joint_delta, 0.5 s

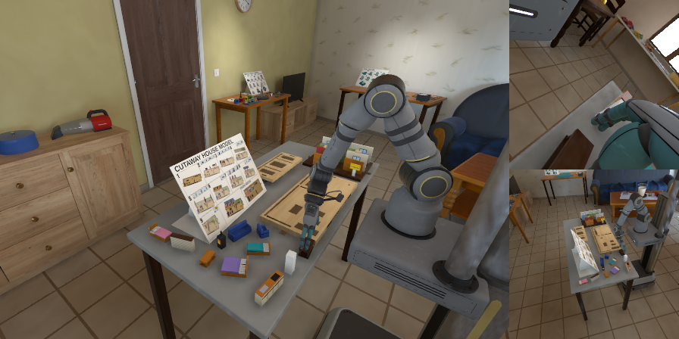R joints -29 29 -22 134 75 49 -154, 311 138 48, 0 -1 -100, -14 99 -1, 79, tips 13 -7 104, 20 84 106, 5 86 105. Torso joints 577. Base. Camera 89 784 637, 51 -73 -46, -81 -58 2

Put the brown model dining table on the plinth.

R526566525479552499437489t500509501i500500500m500495500 B500500500
